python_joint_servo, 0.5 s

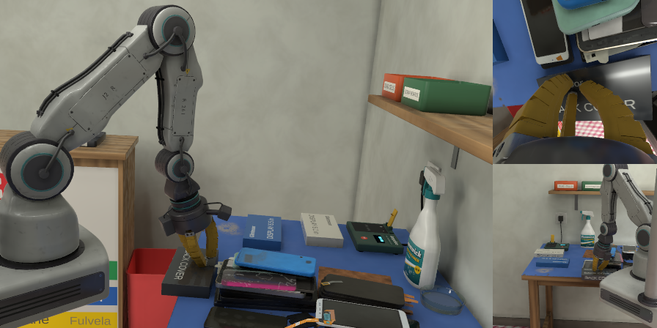R joints 9 38 144 -21 -143, 398 -52 36, 32 -5 -94, -68 -71 -20, 15. Torso joints 442. Camera -212 -814 508, 67 70 -24, 74 -67 7
arm.servo_j([0.153, 0.670, 2.507, -0.370, -2.500])
arm.gripper.move(0.015)
torso.move(0.442)

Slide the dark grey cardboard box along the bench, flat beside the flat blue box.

arm.servo_j([0.065, 0.705, 2.506, -0.512, -2.386])
